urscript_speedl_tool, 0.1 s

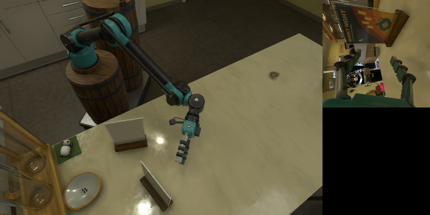R 84 722 236, -31 28 -91, 25 95 21, 90. Camera 856, 1 82 57, 100 -1 0

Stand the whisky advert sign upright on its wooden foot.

halt
